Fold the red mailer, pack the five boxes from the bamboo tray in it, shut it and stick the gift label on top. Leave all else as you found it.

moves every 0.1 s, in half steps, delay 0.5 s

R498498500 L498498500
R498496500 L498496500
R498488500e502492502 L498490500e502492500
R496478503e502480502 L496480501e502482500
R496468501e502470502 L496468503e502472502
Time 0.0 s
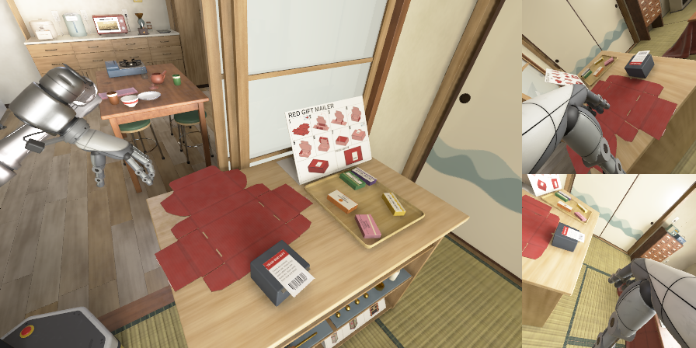C537 R444608267500600500598500521104t509490633i525612635m507613635r489613631e383601197 L409608381500600500402500479104t509510633i525388635m506387635r489387631e350579453

R496458501e502462502 L496460503e502464500
R498450500e505458505 L498450500e502458500
R498446502e507456507 L498446500e502456498
R498448502e507456505 L498448500e502456498
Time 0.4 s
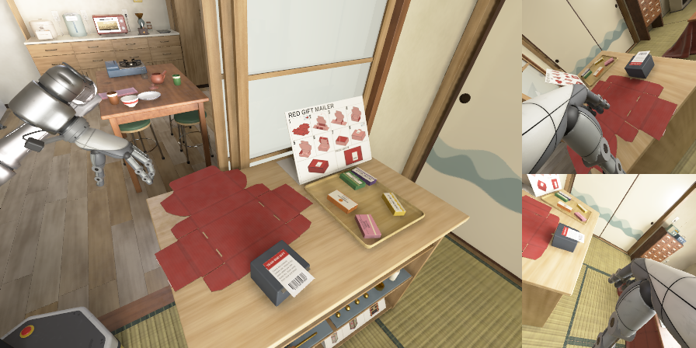C537 R444606267500600500598500521104t509490633i525612635m507613635r489613631e384601197 L409607381500600500402500479104t509510633i525388635m506387635r489387631e350578452

R498452500e505458503 L498454502e502458500
R498454500e502458502 L496456503e502458500
R496454501e502458502 L496456501e502458500
R496454503e503458504 L498454500e502458500
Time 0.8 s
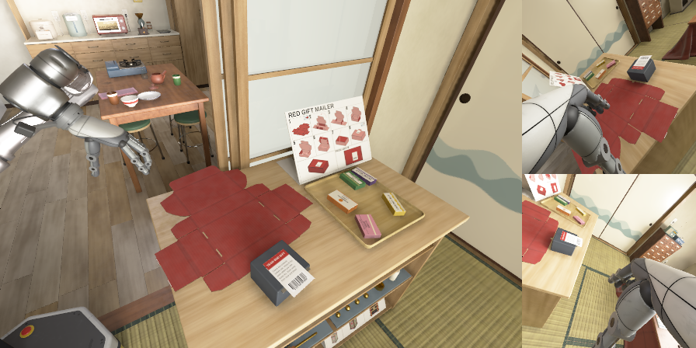C537 R444598267500600500598500521104t509490633i525612635m507613635r489613631e383593197 L409598381500600500402500479104t509510633i525388635m506387635r489387631e350571452

R496456503e505460503 L498456500e502460500
R498458502e502460502 L498458500e502462500
R498458500e502462502 L496460501e502464500
R498458500e505464503 L496460501e502464500
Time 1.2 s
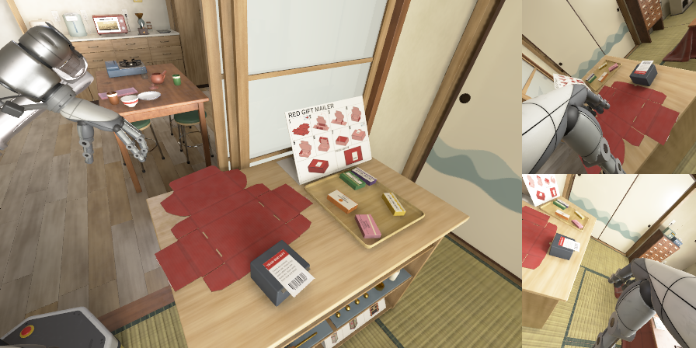C537 R444588267500600500598500521104t509490633i525612635m507613635r489613631e384584197 L409588381500600500402500479104t509510633i525388635m506387635r489387631e350561452

R496458501e505464503 L496458503e502464500
R496460501e504462501 L498458502e502464500
R498460500e502462502 L498460502e502464500
R498460502e505464503 L498462500e504464499
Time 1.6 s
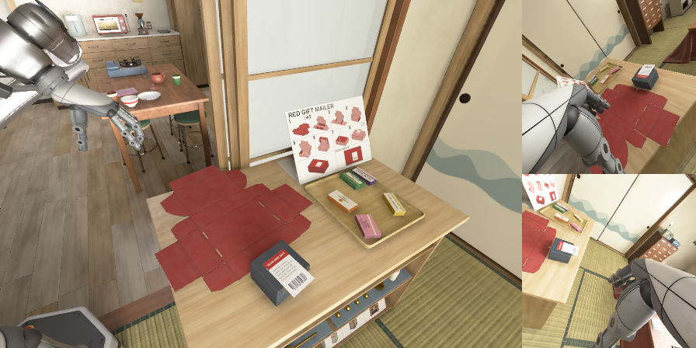C537 R444579267500600500598500521104t509490633i525612635m507613635r489613631e384575197 L409579381500600500402500479104t509510633i525388635m506387635r489387631e350552452

R498458502e505462503 L498460500e502462500
R496458503e502462502 L496460501e502462500
R496458501e502462502 L496460501e502464500
R496458501e504464501 L496460501e502464500
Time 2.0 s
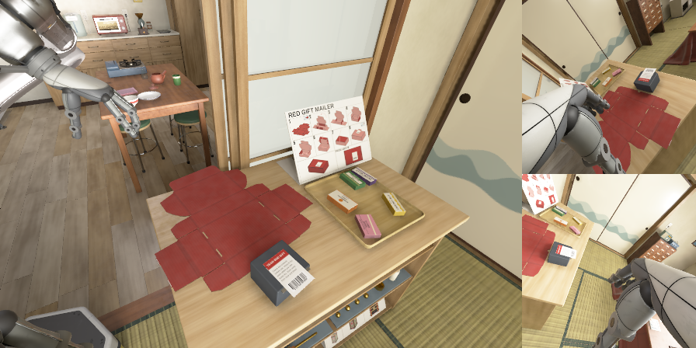C537 R444571267500600500598500521104t509490633i525612635m507613635r489613631e384567197 L409571381500600500402500479104t509510633i525388635m506387635r489387631e349544452

R498460500e504464501 L498460502e502464500
R498460500e505462503 L498458502e502462500
R498458500e504462501 L498458502e502462500
R496458503e504460501 L496458501e504462499
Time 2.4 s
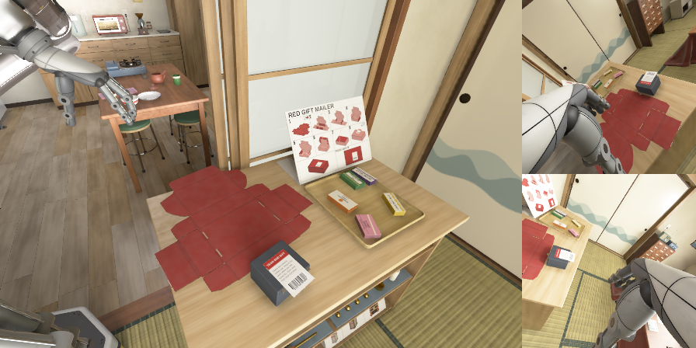C537 R444563267500600500598500521104t509490633i525612635m507613635r489613631e384559197 L409563381500600500402500479104t509510633i525388635m506387635r489387631e349536452

R496462503e502462500 L496464501e504462501
R496470501e502468500 L496472501e502468502
R498482500e502480500 L496482501e502480502
R498492500
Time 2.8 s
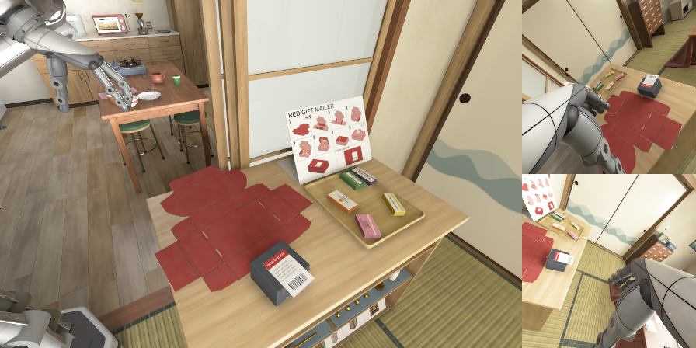C537 R444555267500600500598500521104t509490633i525612635m507613635r489613631e384551197 L409555381500600500402500479104t509510633i525388635m506387635r489387631e349528452

hold
L498498502
hold
hold
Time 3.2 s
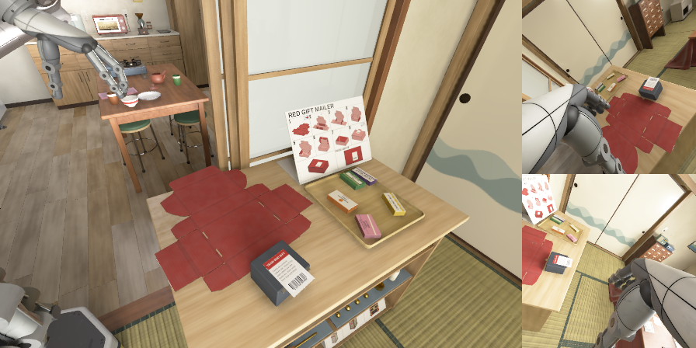C537 R444548267500600500598500521104t509490633i525612635m507613635r489613631e383543197 L409549381500600500402500479104t509510633i525388635m506387635r489387631e350520452

hold
B500498502
B500494505
B501489509
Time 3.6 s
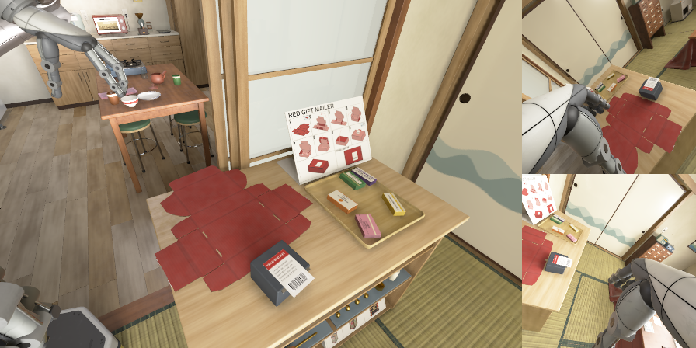C537 R445548267500600500598500521104t509490633i525612635m507613635r489613631e383542197 L409548381500600500402500479104t509510633i525388635m506387635r489387631e350519453

B501485513
B501481517
B501477520
B502473524
B502469528
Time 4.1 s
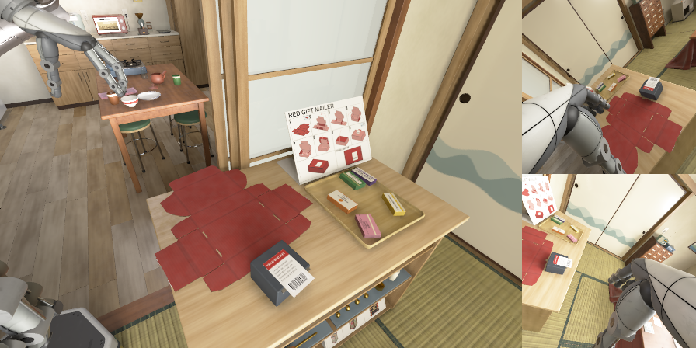C537 R446548267500600500598500522104t509490633i525612635m507613635r489613631e386542196 L409548381500600500402500478104t509510633i525388635m506387635r489387631e348519451

B502465531
B502461534
B503457537
B503454541
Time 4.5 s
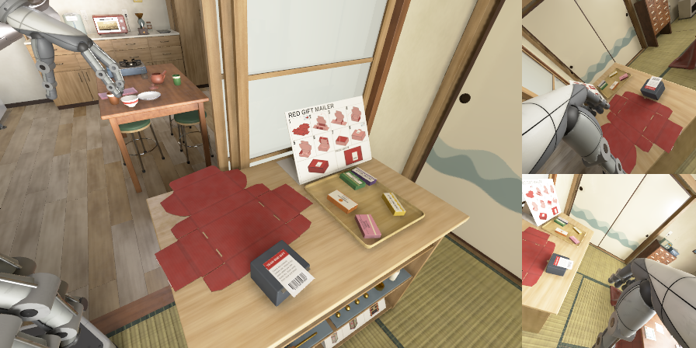C537 R450548267500600500596500526104t509490633i525612635m507613635r489613631e392542194 L408548379500600500404500473104t509510633i525388635m506387635r489387631e345519448

B504451544
B504448546
B505444549
B505441552
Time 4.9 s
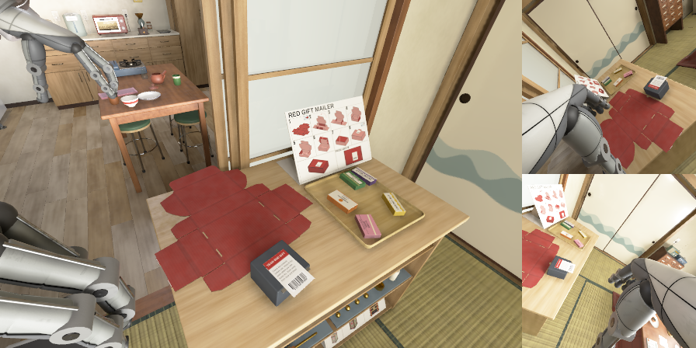C537 R458548268500600500594500535104t509490633i525612635m507613635r489613631e406542190 L406548375500600500406500465104t509510633i525388635m506387635r489387631e338519439

B505438554
B505436556
B506434558
R496498501 B507432561
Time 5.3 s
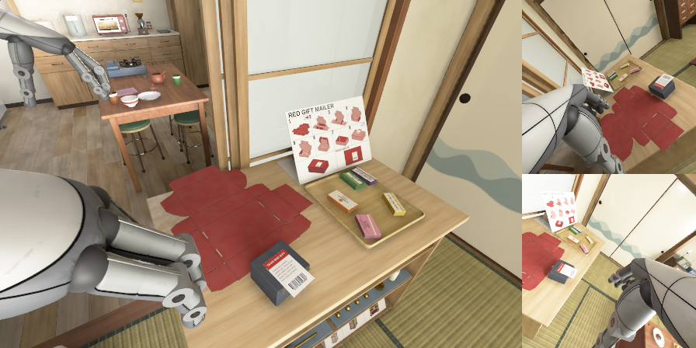C537 R471548271500600500588500548104t509490633i525612635m507613635r489613631e434542186 L404548370500600500413500451104t509510633i525388635m506387635r489387631e326519421

B507430562
B507428564
B507426565
B507426566
